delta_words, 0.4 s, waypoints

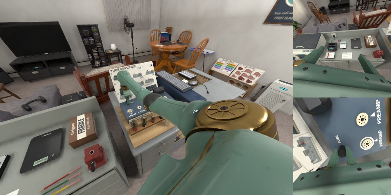R -146 513 568, 0 100 -1, 34 -1 -94, 23. L -504 47 -218, -51 55 66, 86 32 40, 110. Base. Head -50 40. Camera 606, 0 64 77, 100 0 0

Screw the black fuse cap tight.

R right 0 tipaway 0 open 17 L right 0 B500500500
